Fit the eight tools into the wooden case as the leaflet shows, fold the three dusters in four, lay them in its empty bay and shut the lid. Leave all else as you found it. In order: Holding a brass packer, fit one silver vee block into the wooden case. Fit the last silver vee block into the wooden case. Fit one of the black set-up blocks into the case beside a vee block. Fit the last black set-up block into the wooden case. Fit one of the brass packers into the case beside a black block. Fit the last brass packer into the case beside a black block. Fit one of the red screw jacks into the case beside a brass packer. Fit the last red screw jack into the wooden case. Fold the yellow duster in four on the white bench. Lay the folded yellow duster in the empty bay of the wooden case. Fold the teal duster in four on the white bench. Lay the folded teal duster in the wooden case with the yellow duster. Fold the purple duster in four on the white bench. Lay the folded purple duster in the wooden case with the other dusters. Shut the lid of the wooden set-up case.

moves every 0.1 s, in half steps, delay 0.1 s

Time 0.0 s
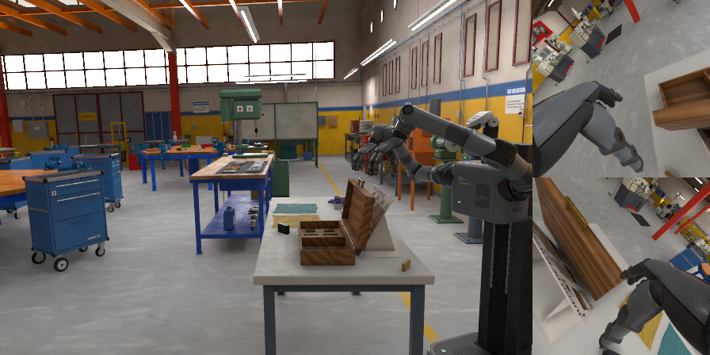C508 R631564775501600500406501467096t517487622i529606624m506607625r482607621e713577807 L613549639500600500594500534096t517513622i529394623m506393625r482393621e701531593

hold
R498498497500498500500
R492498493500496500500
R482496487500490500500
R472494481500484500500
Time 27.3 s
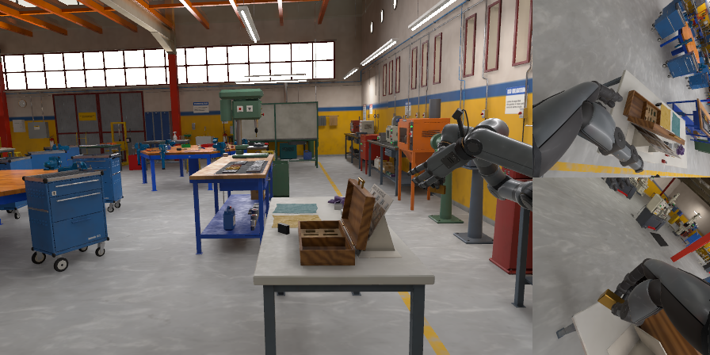C508 R663563627500600500412500453008t517533623i524558625m506558624r486543556e747573660 L620529546506511599573432503096t517513622i529394623m506393625r482393621e688543439

L482418461604470415500e517538463
L469426438604472409500e518536465
L454442417606472402500e523534464
L445460398610474394500e527534463
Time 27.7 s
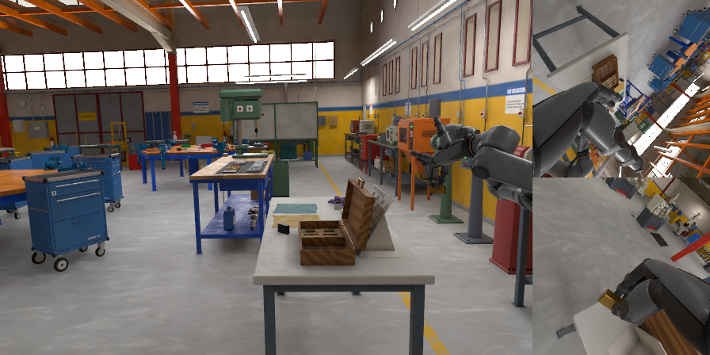C508 R663563627500600500412500453008t517533623i524558625m506558624r486543556e747573660 L613510536469446578524416452096t517513622i529394623m506393625r482393621e692550431

L446478384610478392500e531530462
L457490378607482394500e540516460
L474492380602486401500
R502498499 L494494390597490407500
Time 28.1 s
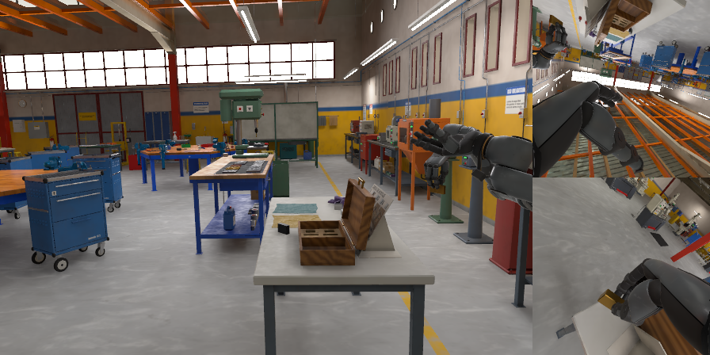C508 R663563627500600500412500453008t517533623i524558625m506558624r486543556e747573660 L601506509415453523488475404096t517513622i529394623m506393625r482393621e699555423

L511498402592492414500
L523506413589494416500
Rm500489495 L526518420587490420500e569474471
L522536421583484424500e560490475
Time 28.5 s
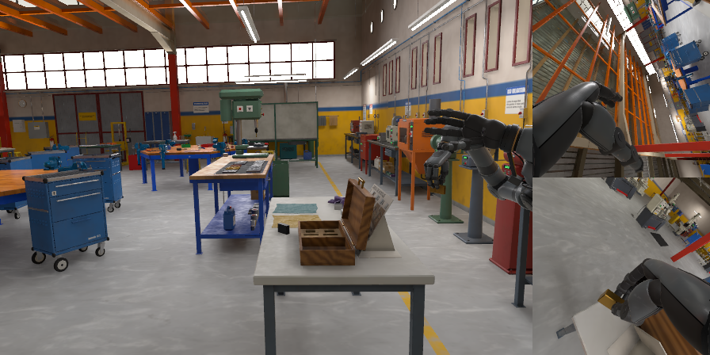C508 R663563627500600500412500453008t517533623i524558625m506558624r486543556e747573660 L602508488400509504501547412096t517513622i529394623m506393625r482393621e713550415

L510558416569476430500e548504480
L493582401550466435500e527520486
L482602394527464440500e510534490
L483616396509468444500e497546492
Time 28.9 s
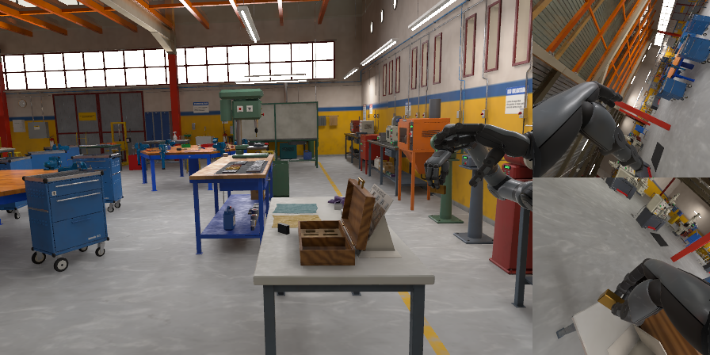C508 R663563627500600500412500453008t517533623i524558625m506558625r486543556e747573660 L603528465420560497552567447096t517513622i529394623m506393625r482393621e723553410

L499622406500478446500e495550494
L516620418499486447500e498556494
L532614431499494447500e499554496
L544608442500500449500e502548496
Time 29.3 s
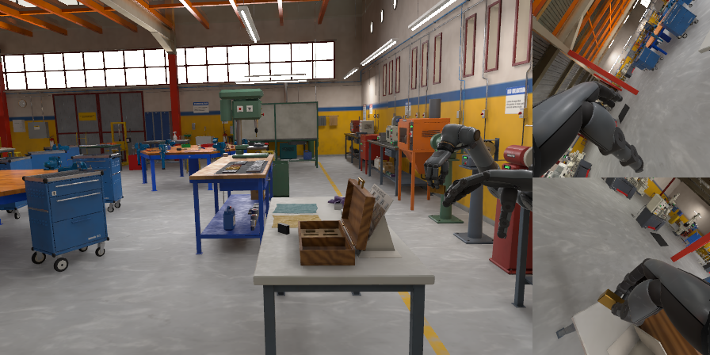C508 R663563627500600500412500453008t517533623i524558625m506558625r486543556e747573660 L606551448446584490577545455096t517513622i529394623m506393625r482393621e723561409

L551598449501506453500e510544497
L554586459502510458500e509542498
L557576465503512462500e512538498
L556562474505512468500e512530498
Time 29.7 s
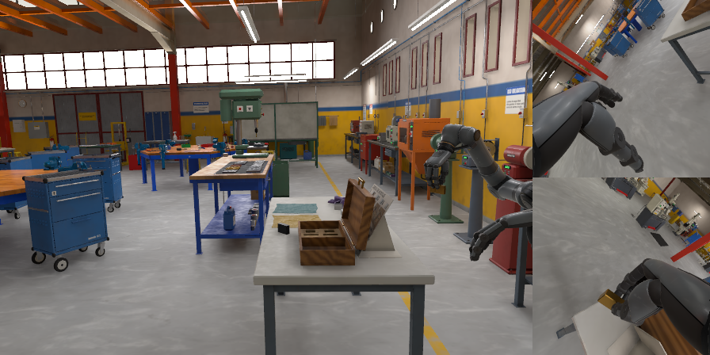C508 R663563627500600500412500453008t517533623i524558625m506558625r486543556e747573660 L618572438476597494585518451096t517513622i529394623m506393625r482393621e725571408

L551550477506512472500e510528500
L545540482504512476500e506522501
L537530486503512482500e506518501
L528522490503508488500
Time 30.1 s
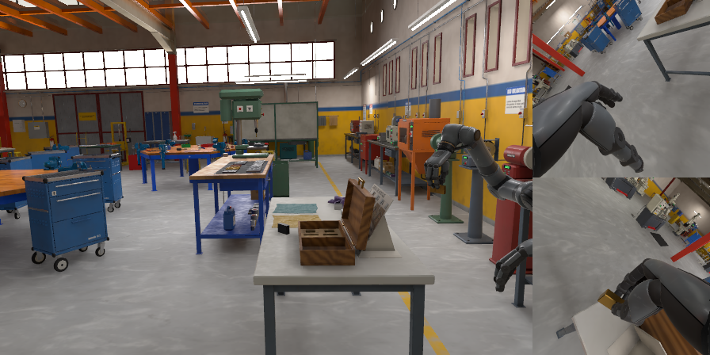C508 R663563627500600500412500453008t517533623i524558625m506558625r486543556e747573660 L630583434495600498583504444096t517513622i529394623m506393625r482393621e728578408

L519514492501506492500
L509506495
L503502498502500499500
L500502500502500499500
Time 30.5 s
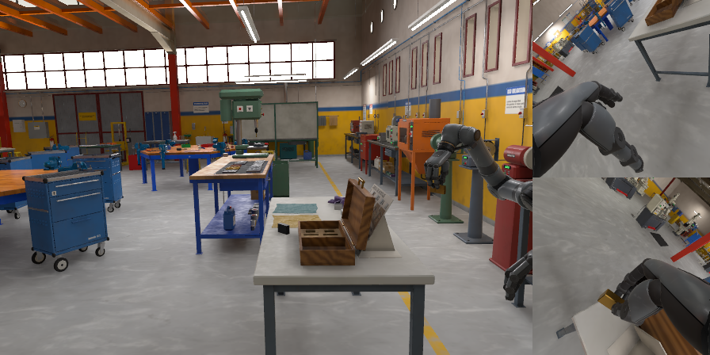C508 R663563627500600500412500453008t517533623i524558625m506558625r486543556e747573660 L633585433500600499580500440096t517513622i529394623m506393625r482393621e729579407

L500500500
hold
B501500502
B507500510
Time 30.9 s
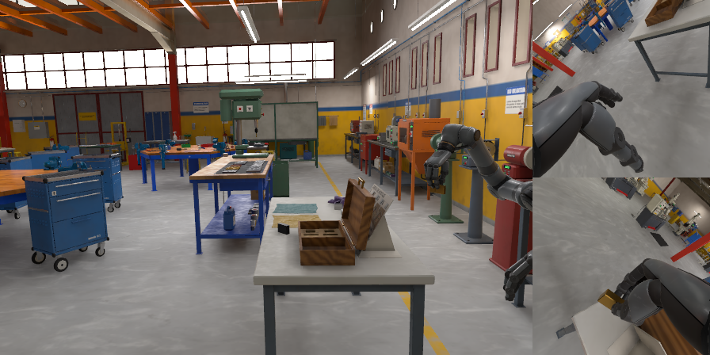C508 R663563627500600500412500453008t517533623i524558625m506558625r486543556e747573660 L633585433500600500580500440096t517513622i529394623m506393625r482393621e729579407

B517500525
R495500497500498500500 L498502497 B528501542
R489500493 B538502556
L494506492 B545503565
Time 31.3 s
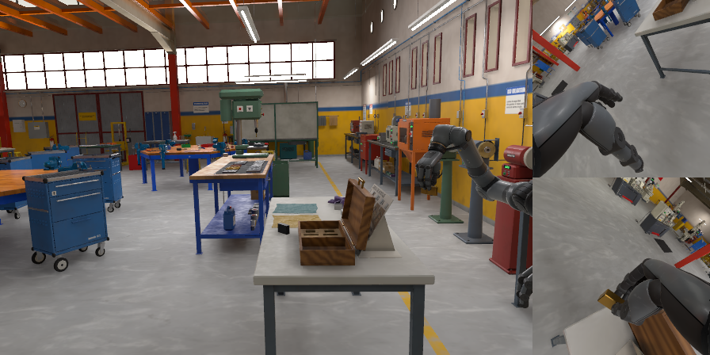C508 R647563617499600500417499445008t517533623i524558625m506558625r486543556e733573657 L635585421500600500585500447096t517513622i529394623m506393625r482393621e731579405

R495498494 L498504494 B549503569
B551503571
L504500499 B551503571
B548503568
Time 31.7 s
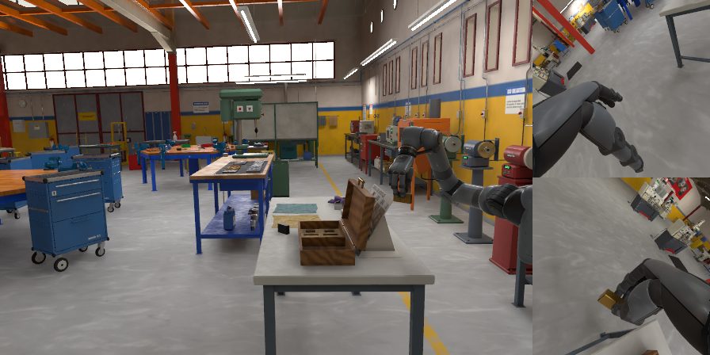C508 R611563586500600500430500429008t517533623i524558625m506558625r486543556e688573644 L640586392500600500594500466096t517513622i529394623m506393625r482393621e738579397

B543503561
B536502550
L504496502 B526502536
R508496507 L502494506 B516501520
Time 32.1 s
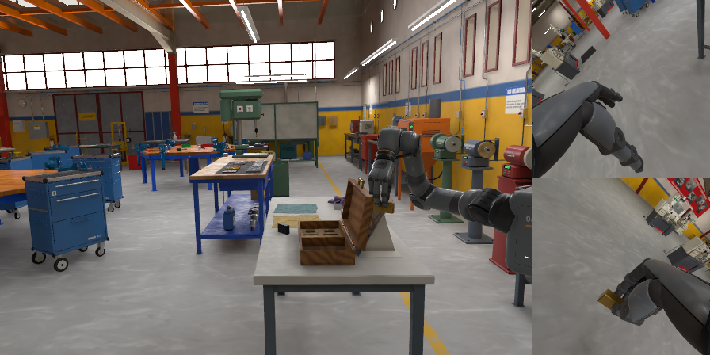C508 R587563554500600501443500418008t517533623i524558625m506558625r486543556e650573625 L649586369500600500599500483096t517513622i529394623m506393625r482393621e746579391

hold
R505496509 L501496507 B504501496
B508501494
B514501492
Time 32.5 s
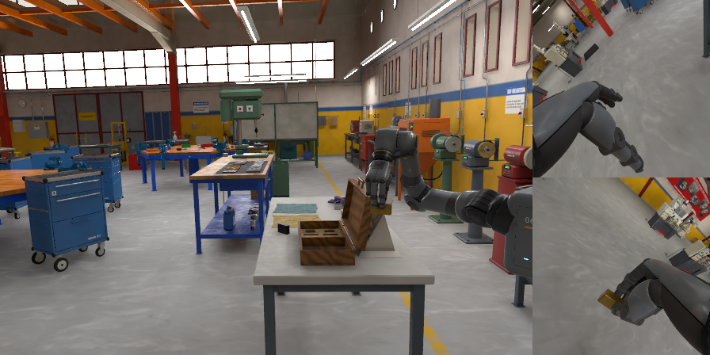C508 R585563552500600500445500417008t517533623i524558625m506558625r486543556e643573620 L650585367500600500599500485096t517513622i529394623m506393625r482393621e746579389

B520500488
B525500484
B530500480
B535500478
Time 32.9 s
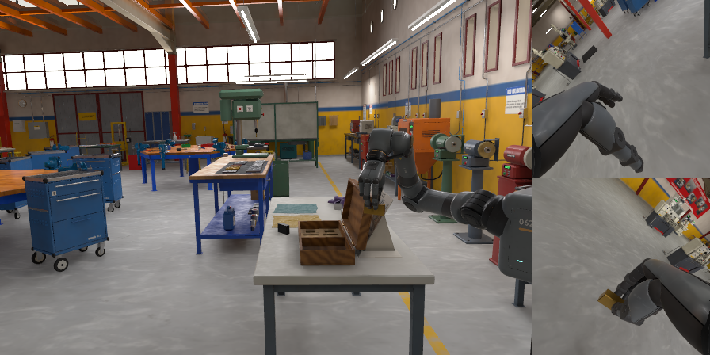C508 R578563550500600500442500418008t517533623i524558625m506558625r486543556e640573617 L637586363500600500598500482096t517513622i529394623m506393625r482393621e736579383

B540499474
B545499471
R499500498 B549499469
B553499468
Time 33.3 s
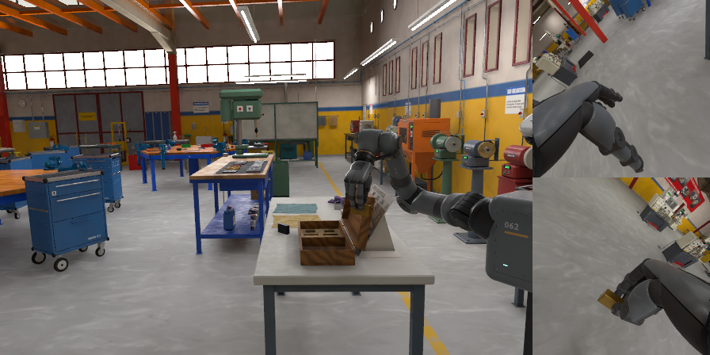C508 R567563549500600500437500423008t517533623i524558625m506558625r486543556e633573612 L612585359500600500597500475096t517513622i529394623m506393625r482393621e714579373

L498500501 B557498465
B561498462
B564497461
B567497461
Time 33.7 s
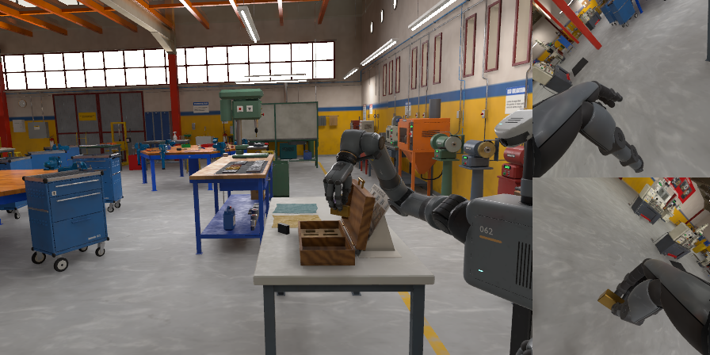C508 R550563550500600500429500429008t517533623i524558625m506558625r486543556e623573606 L576585355500600500594500465096t517513622i529394623m506393625r482393621e680579360

B569497460
B570497461
R500498503500502500500 B572497459
R501498502 B574496458
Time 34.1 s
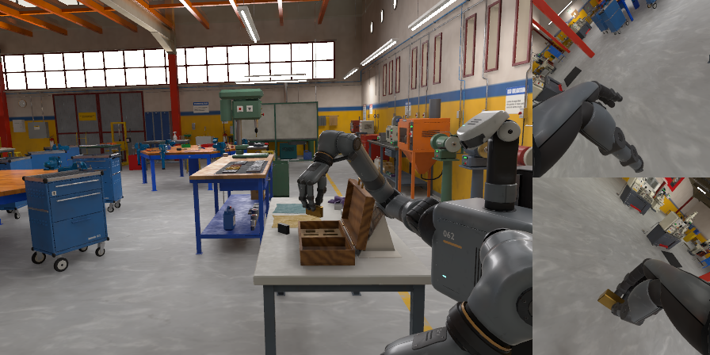C508 R530563552500600500421500438008t517533623i524558625m506558625r486543556e609573599 L533586356500600500589500454096t517513622i529394623m506393625r482393621e637579348

B574496458
B576496459
B575497462
B575497461
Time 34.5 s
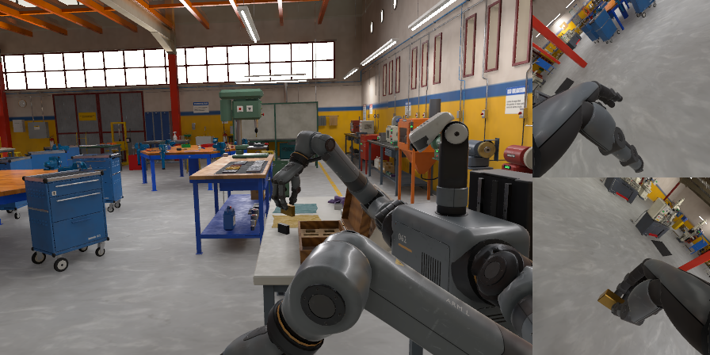C508 R509563558500600500414500450008t517533623i524558625m506558625r486543556e594574595 L487586364500600500582500443096t517513622i529394623m506393625r482393621e589579342

B574497460
B572497459
B571497461
B569497463
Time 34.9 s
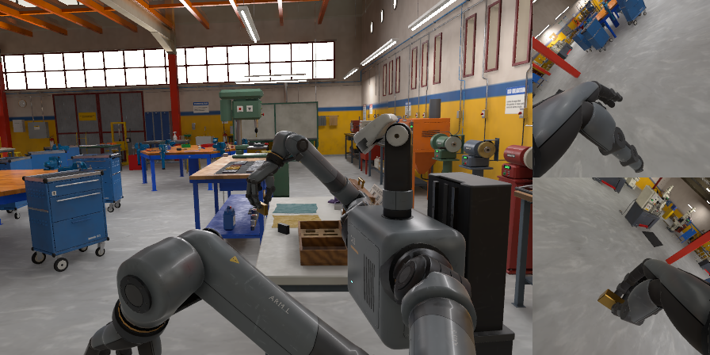C508 R489563566500600500408500461008t517533623i524558625m506558625r486543556e578574591 L443586375500600500575500434096t517513622i529394623m506393625r482393621e542579341

B567497464
B564497466
B561497467
B558498470
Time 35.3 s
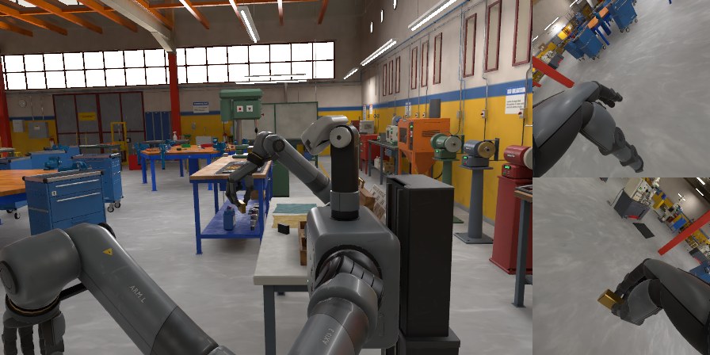C508 R471563576500600500404500472008t517533623i524558625m506558625r486543556e560574591 L401586393500600500566500425096t517513622i529394623m506393625r482393621e489579348

B553498472
B550498474
B546498475
B541499479
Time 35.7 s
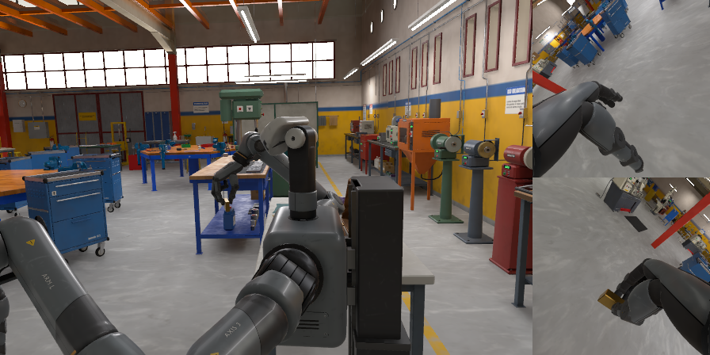C508 R460563583500600500402500480008t517533623i524558625m506558625r486543556e551574591 L376586406500600500560500420096t517513622i529394623m506393625r482393621e464579354

B536499482
R502498499 L505498496 B531499484
B526499486
B520499491
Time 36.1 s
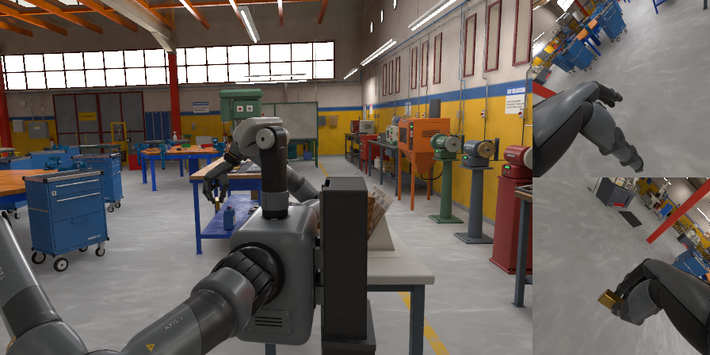C508 R452563590500600500401500486008t517533623i524558625m506558625r486543556e543573592 L358586418500600500555500416096t517513622i529394623m506393625r482393621e441579360

B515499494
B510499496
hold
R503496498 B502499497
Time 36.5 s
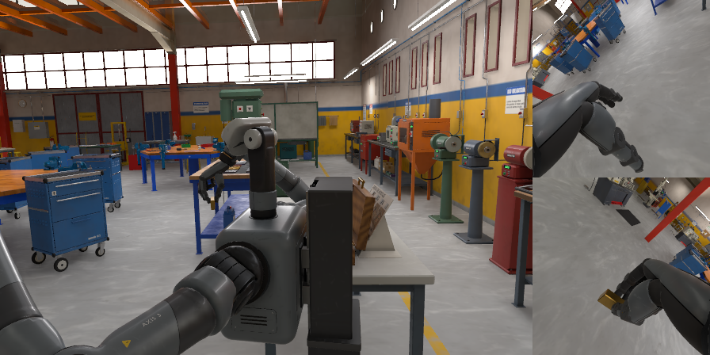C508 R447563592500600500401500487008t517533623i524558625m506558625r486543556e538573593 L351586421500600500554500416096t517513622i529394623m506393625r482393621e432579363

B505499494
B510499490
B514499488
B519499488
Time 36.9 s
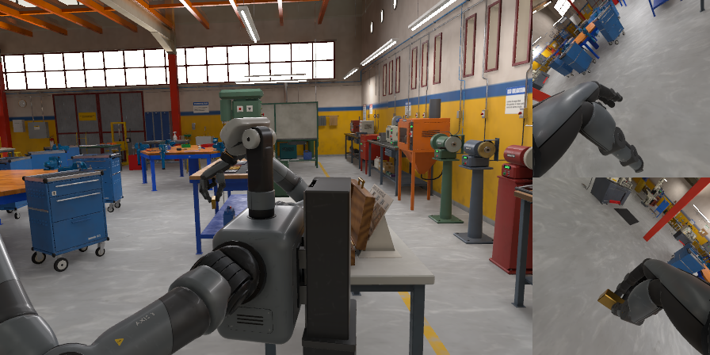C508 R449563594500600500401500490008t517533623i524558625m506558625r486543556e538573593 L348585425500600500552500414096t517513622i529394623m506393625r482393621e428579365

B523499487
B527499485
B531499483
B535499480
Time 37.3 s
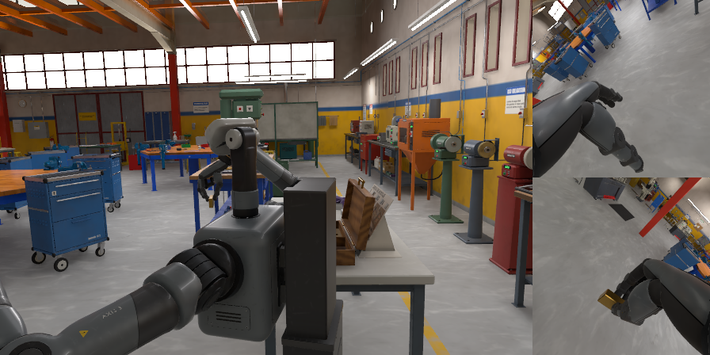C508 R446563600500600500400500496008t517533623i524558625m506558625r486543556e536573593 L335585438500600500547500412096t517513622i529394623m506393625r482393621e413579372

L497502502 B539499478
R498500501 B543499475
L498500501 B547499472
B550499468
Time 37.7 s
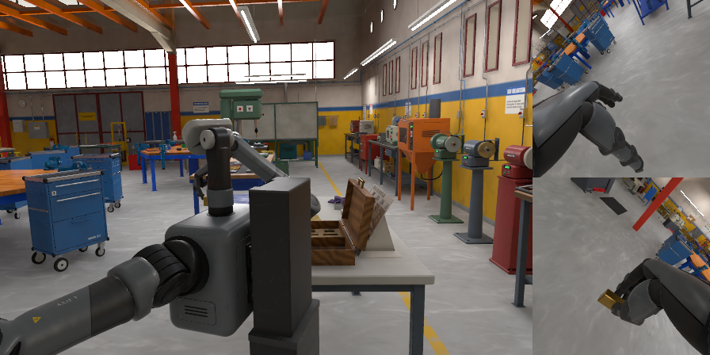C508 R440563609500600500400500504008t517533623i524558625m506558625r486543556e530573595 L316586457500600500539500408096t517513622i529394623m506393625r482393621e389579385

B553499465
B556499462
R501498502 B559499459
B561498456
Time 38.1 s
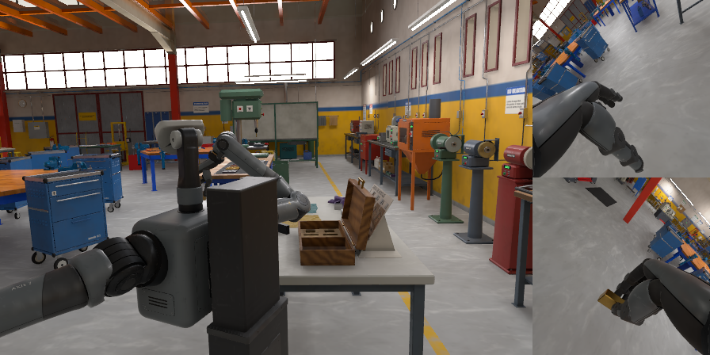C508 R433563622500600500401500515008t517533623i524558625m506558625r486543556e521574598 L293585486500600500528500404096t517513622i529394623m506393625r482393621e358579405

L500500503 B564498453
B567498452
B569497450
B570497447
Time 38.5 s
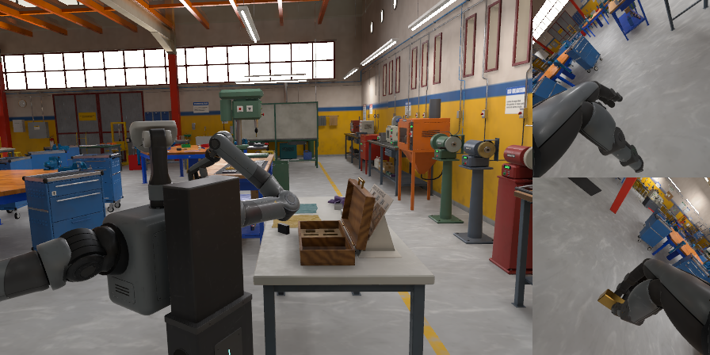C508 R428563642500600500405500531008t517533623i524558625m506558625r486543556e510574604 L267585529500600500512500401096t517513622i529394623m506393625r482393621e315579443

B572497446
B573497447
B574496445
B574496444
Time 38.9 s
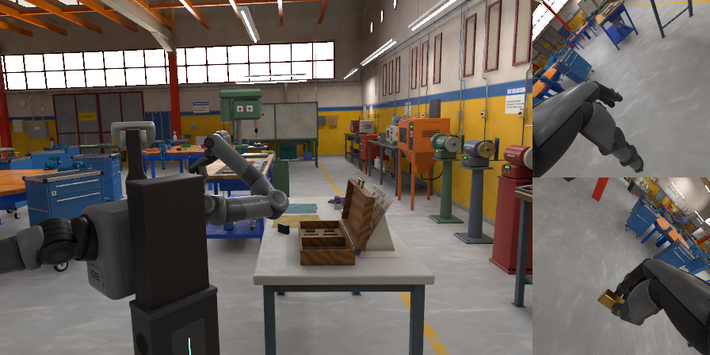C508 R426563659500600500410500544008t517533623i524558625m506558625r486543556e503574609 L251585570500600500498500400096t517513622i529394623m506393625r482393621e290579472

B576496445
B576496446
B576496445
B575496445
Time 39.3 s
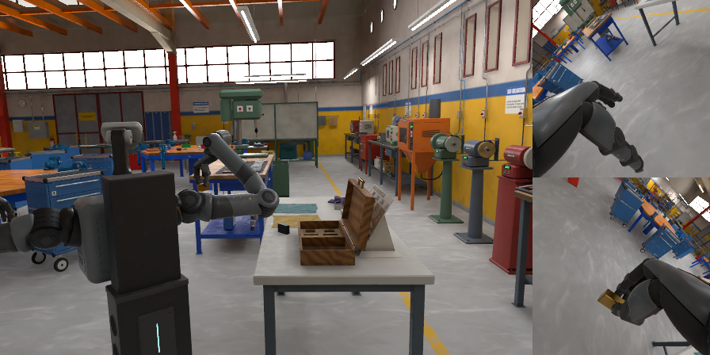C508 R428563682500600500420500560008t517533623i524558625m506558625r486543556e493574619 L239586628500600500479500402096t517513622i529394623m506393625r482393621e256579530

R503498498 B575496446
Rt503525490 B575496446
B574496447
B572496448
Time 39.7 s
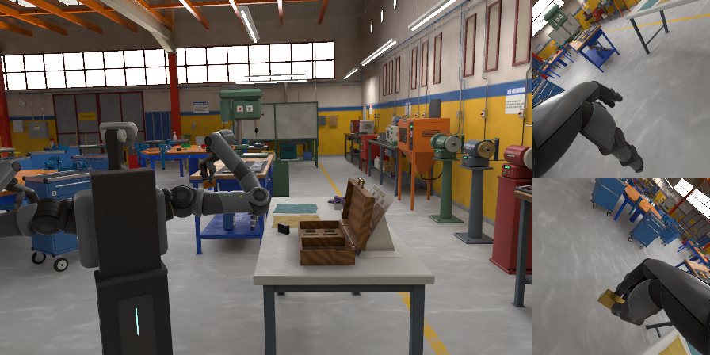C508 R433563702500600500431500573008t517533623i524558625m506558625r486543556e486574629 L238586680500600500463500407096t517513622i529394623m506393625r482393621e238579580

B570496449
B568496451
B566496453
R502498499 B565497456
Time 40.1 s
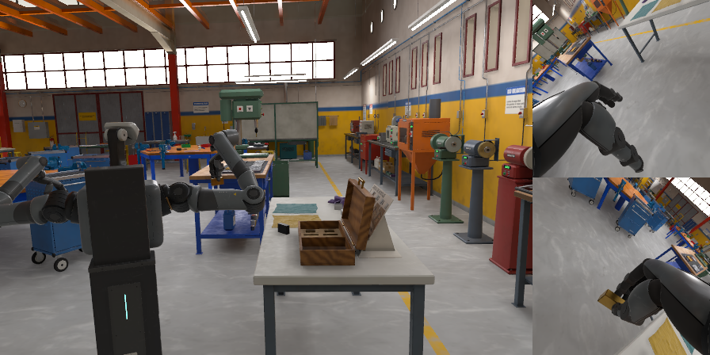C508 R439563716500600500442500582008t517533623i524558625m506558625r486543556e483574636 L243586722500600500451500413096t517513622i529394623m506393625r482393621e231579617

B562497458
B559497460
B557497461
B553498465
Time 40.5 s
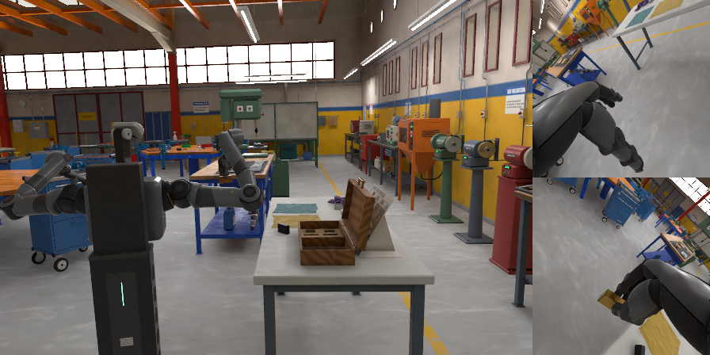C508 R449563732500600500455500589008t517533623i524558625m506558625r486543556e479574647 L256586767500600500438500421096t517513622i529394623m506393625r482393621e228579672

B549498468
B546498469
R499498498 B543499472
B539499476
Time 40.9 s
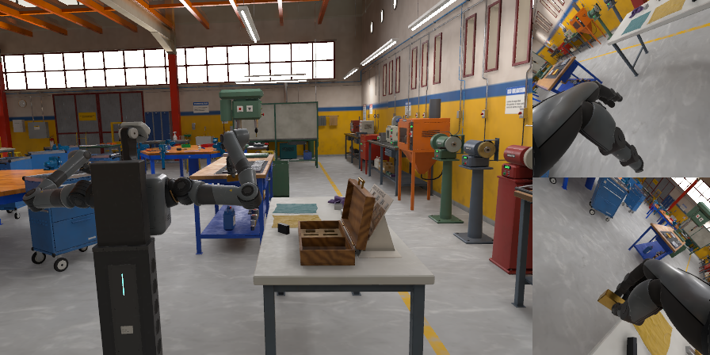C508 R456563741500600500464500593008t517533623i524558625m506558625r486543556e479574653 L267586794500600500431500428096t517513622i529394623m506393625r482393621e230579698

B535499479
L498500497 B531499480
B527500484
R499496498 L498498497 B522500488
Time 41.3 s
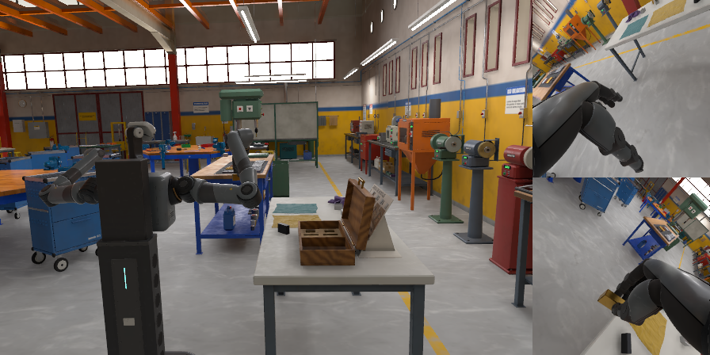C508 R462563748500600500471500596008t517533623i524558625m506558625r486543556e478574659 L278586815500600500426500433096t517513622i529394623m506393625r482393621e234579724

B518500490
B514500491
B510500493
B506500495
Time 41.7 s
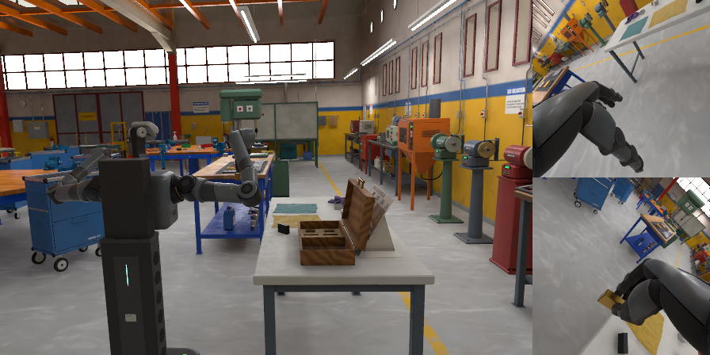C508 R465563753500600500473500596008t517533623i524558625m506558625r486543556e478573663 L282586824500600500424500435096t517513622i529394623m506393625r482393621e236579736

B503500497
B506500497
R499498498 B512500498
B520500499
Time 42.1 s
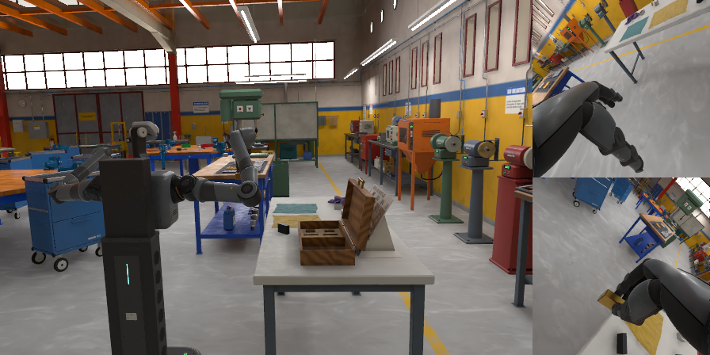C508 R465562754500600501474500597008t517533623i524558625m506558625r486543556e478573665 L284585827500600500423500436096t517513622i529394623m506393625r482393621e237579741

B528500501
B535500503
B542500504
B547501504
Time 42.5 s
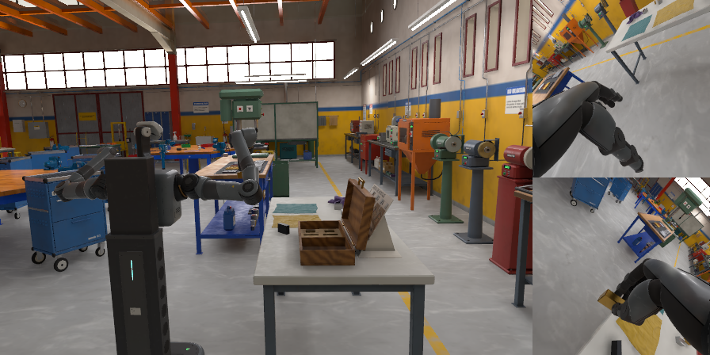C508 R467563766500600500475500597008t517533623i524558625m506558625r486543556e479573675 L285585840500600500423500436096t517513622i529394623m506393625r482393621e238579751

B553501503
B558501502
B562501500
B565501500
